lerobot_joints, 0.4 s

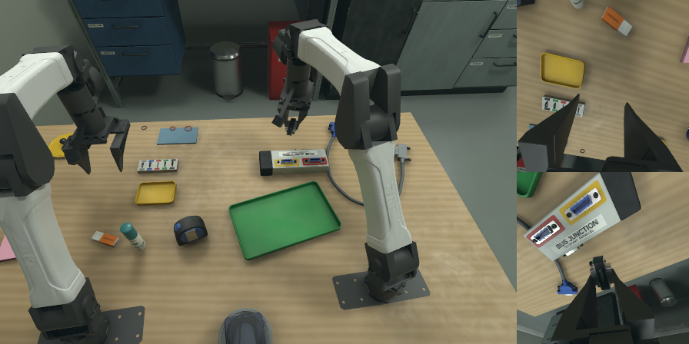R joints 13 44 50 79 97 37, 494 -192 89, 15 -8 -99, 41 91 -2, 29. L joints 1 30 72 84 89 -4, 397 296 102, -10 -2 -99, 7 100 -3, 75. Camera -86 -11 639, 61 -9 -79, -15 -99 0
{"right_j1.pos": 13.1, "right_j2.pos": 44.0, "right_j3.pos": 49.9, "right_j4.pos": 78.9, "right_j5.pos": 96.5, "right_j6.pos": 36.8, "right_grip.pos": 39, "left_j1.pos": 0.6, "left_j2.pos": 30.4, "left_j3.pos": 71.6, "left_j4.pos": 84.0, "left_j5.pos": 88.8, "left_j6.pos": -3.8, "left_grip.pos": 100}

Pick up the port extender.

{"right_j1.pos": 25.7, "right_j2.pos": 45.1, "right_j3.pos": 46.9, "right_j4.pos": 83.4, "right_j5.pos": 98.8, "right_j6.pos": 49.3, "right_grip.pos": 26, "left_j1.pos": 0.6, "left_j2.pos": 30.4, "left_j3.pos": 71.6, "left_j4.pos": 84.0, "left_j5.pos": 88.8, "left_j6.pos": -3.8, "left_grip.pos": 100}
